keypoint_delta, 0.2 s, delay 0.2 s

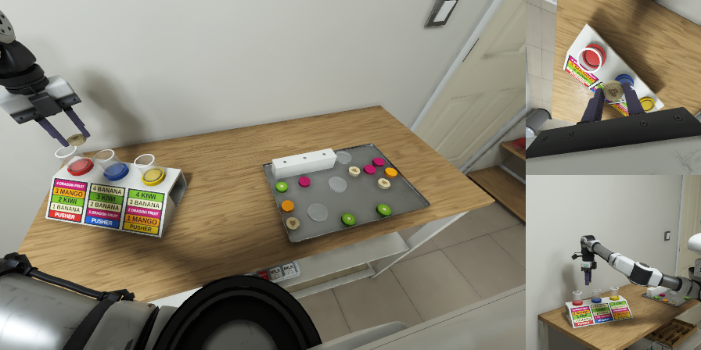R -449 310 393, 1 100 1, 67 -1 74, 35. Base. Head -15 49. Camera 505, 0 75 66, 100 0 0

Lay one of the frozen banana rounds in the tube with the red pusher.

R440522507502500503496500496
